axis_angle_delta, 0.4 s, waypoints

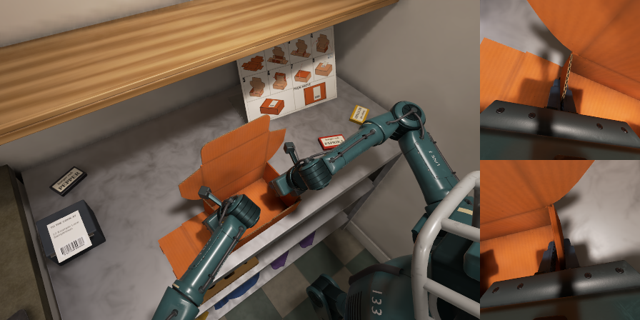R 475 -94 39, 52 -7 -85, -13 -99 1, 16. L 518 116 18, 50 3 -86, 6 -100 1, 2. Base. Camera 218 325 751, 44 -44 -79, -67 -74 4

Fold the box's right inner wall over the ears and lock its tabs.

right position: 0.1 0.0 0.2; rotation: -0.31 -0.62 -0.72 0.1; gripper: 0.7
left position: -0.1 -0.1 -1.1; rotation: 0.76 -0.64 -0.09 0.8; gripper: 0.0
base: 0.0 0.0 0.0
